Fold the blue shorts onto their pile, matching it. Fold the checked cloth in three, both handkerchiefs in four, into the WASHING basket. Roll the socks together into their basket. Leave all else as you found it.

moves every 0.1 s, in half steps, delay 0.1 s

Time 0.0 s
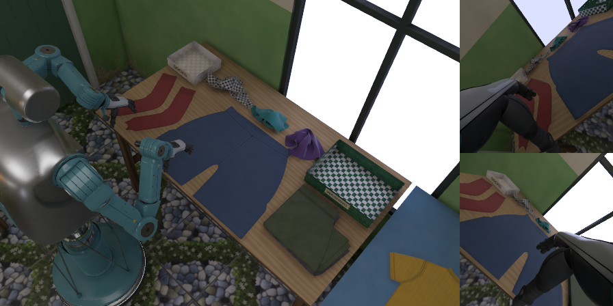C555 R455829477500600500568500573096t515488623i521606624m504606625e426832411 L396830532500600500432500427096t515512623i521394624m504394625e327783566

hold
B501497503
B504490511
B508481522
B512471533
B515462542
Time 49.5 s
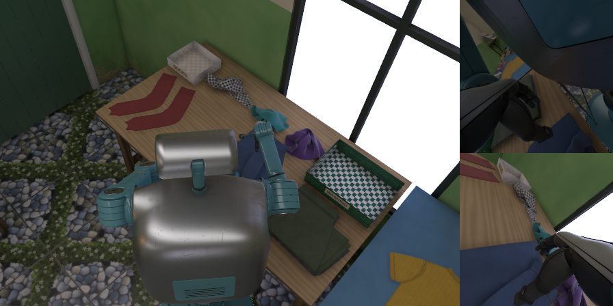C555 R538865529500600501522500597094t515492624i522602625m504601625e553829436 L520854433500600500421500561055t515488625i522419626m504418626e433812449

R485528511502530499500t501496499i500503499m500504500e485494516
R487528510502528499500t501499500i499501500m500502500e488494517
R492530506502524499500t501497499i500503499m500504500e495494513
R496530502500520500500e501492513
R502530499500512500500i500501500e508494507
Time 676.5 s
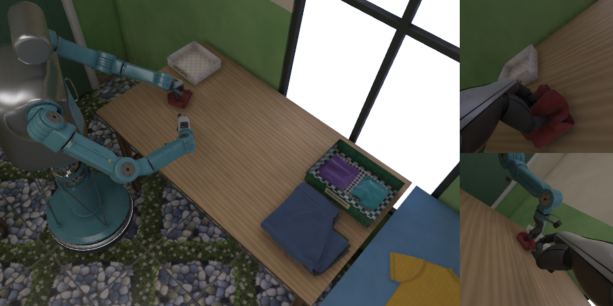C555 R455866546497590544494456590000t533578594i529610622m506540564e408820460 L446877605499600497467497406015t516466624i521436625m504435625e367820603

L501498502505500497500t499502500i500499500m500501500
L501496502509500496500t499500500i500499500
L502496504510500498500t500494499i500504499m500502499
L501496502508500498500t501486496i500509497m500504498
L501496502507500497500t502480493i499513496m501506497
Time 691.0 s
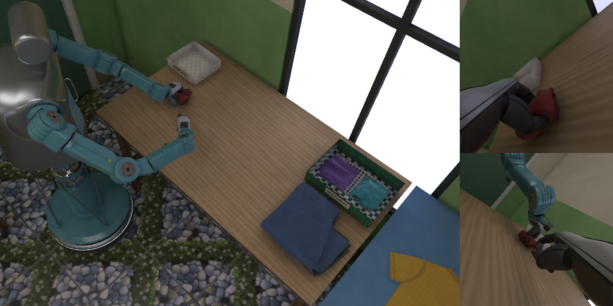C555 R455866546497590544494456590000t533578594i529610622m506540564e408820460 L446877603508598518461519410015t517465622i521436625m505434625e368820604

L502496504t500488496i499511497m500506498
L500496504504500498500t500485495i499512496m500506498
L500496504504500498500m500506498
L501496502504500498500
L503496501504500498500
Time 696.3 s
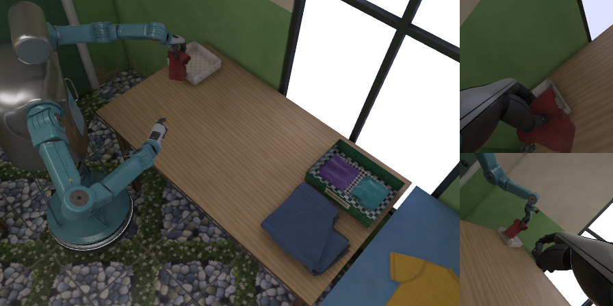C555 R439831509518584551528445579000t533578594i529610622m506540564e384790409 L449832628500600499438500421012t519466624i521438625m504439625e365801632

hold
hold
hold
hold
hold
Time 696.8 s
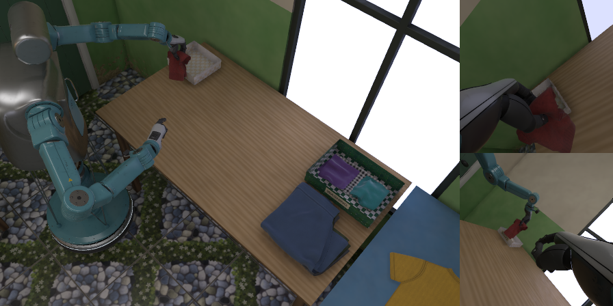C555 R439831509518584551528445579000t533578594i529610622m506540564e384790409 L449832628500600499438500421012t519466624i521438625m504439625e365801632

hold
hold
hold
hold
hold
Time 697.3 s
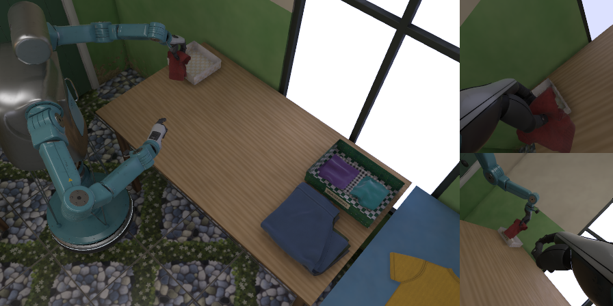C555 R439831509518584551528445579000t533578594i529610622m506540564e384790409 L449832628500600499438500421012t519466624i521438625m504439625e365801632

hold
hold
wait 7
L499500503 B500500499
L498500505 B500501498
L496500506 B500501497
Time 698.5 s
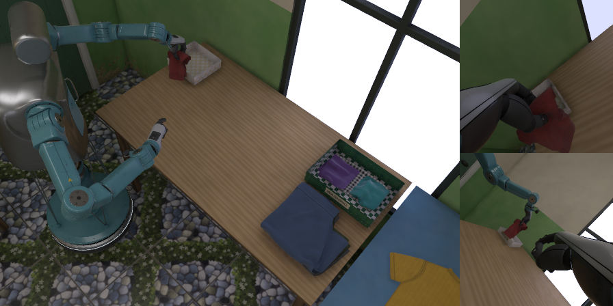C555 R439831509518584551528445579000t533578594i529610622m506540564e383789409 L449832629500600499438500422012t519466624i521438625m504439625e365801632

L493500510500498500500 B500500495
L492500510 B500500494
L490498511501496502500 B500500493
L488500517 B499501492
L487500519500496500500e488496517 B499501490
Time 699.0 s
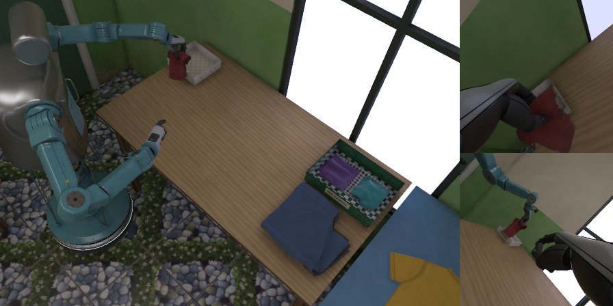C555 R438831506520584551530445578000t533578594i529610622m506540564e380790407 L449832629500600500438500422012t519466624i521438625m504439625e366801633

L483500521500496500500 B500501489
L483500521500496500500 B500500488
L481502522500494500500 B500500487
L479500525500494500500 B500501486
L479498527500494500500 B499501485
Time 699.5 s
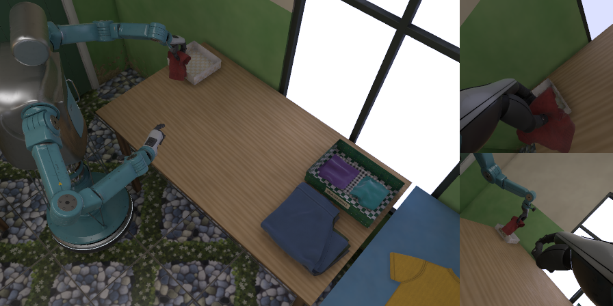C555 R437831500522584550533445577000t533578594i529610622m506540564e374790405 L449832628500600500438500422012t519466624i521438625m504439625e367802635

L477500532500494500500 B499501484
L477500531500494500500 B500501483
L475500531500492500500 B500501482
L474500534500492500500 B499501481
L473500537500492500500 B499502480
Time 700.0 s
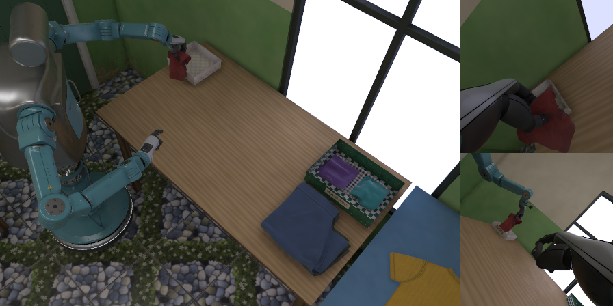C555 R435831493525584548539445574000t533578594i529610622m506540564e365790401 L449832628501600500438500422012t519466624i521438625m504439625e368803638

L469500538501492502500 B499502479
L470500540501492502500 B499501479
L469500538500490500500 B500501479
L469500538500490500500 B500501478
L468500541498490501500e471494529 B499502477
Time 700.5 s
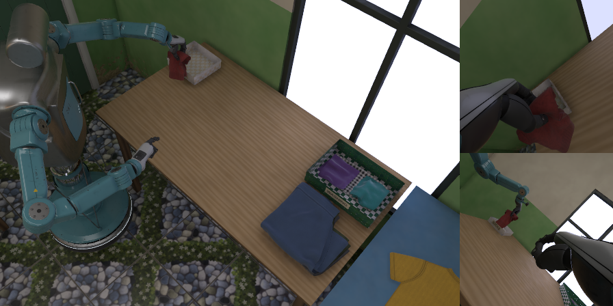C555 R431831484529584546545445571000t533578594i529610622m506540564e354790398 L449832628501600500438501422012t519466624i521438625m504439625e370803641

L467500544498490501500e470492531 B499502477
L467498544500490500500 B499501477
L466500542501492502500 B499501476
L466500542501492502500 B500502476
L465500545500490500500 B500502476
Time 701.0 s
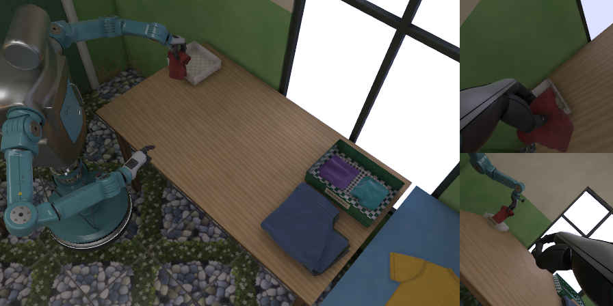C555 R426831475533584544550445567000t533578594i529610622m506540564e344790396 L449832628500600500437500422012t519466624i521438625m504439625e371802644

L465502545500490500500 B499501476
L466500542500490500500 B499501476
L466498542500490500500 B499502476
L467500544500490500500 B499502476
L467500544500490500500 B499502476
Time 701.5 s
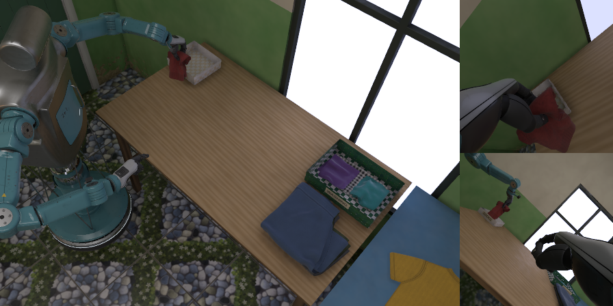C555 R419831464537584540557445561000t533578594i529610622m506540564e328790395 L449832628500600500438500422012t519466624i521438625m504439625e373800647

L466498542500490500500 B500501476
L468500541501490502500 B500501477
L470500540501490502500 B499501477
L468500541498492501500 B499502478
L468500541498492501500 B499502479
